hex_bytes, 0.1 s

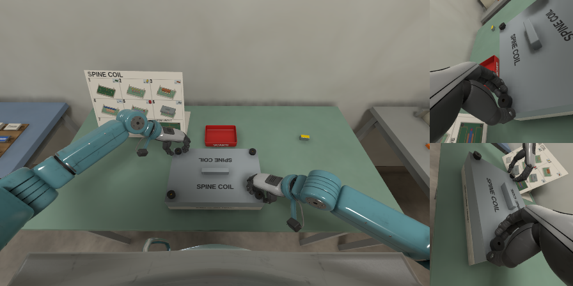R 148 564 204, 0 100 -1, -73 1 68, 34, tips 15 22 125, 24 71 125, 7 71 126. L -146 565 382, -2 100 0, -91 -2 -41, 34, tips 15 -22 124, 24 -72 125, 7 -71 126. Base. Head 0 53. Camera 667, 0 80 60, 100 0 0

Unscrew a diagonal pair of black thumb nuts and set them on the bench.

7F88057FC8047F6AA3A458008008008008008008008008008048048007FB7FCA93A4A800800800800800800800800800800800800800800
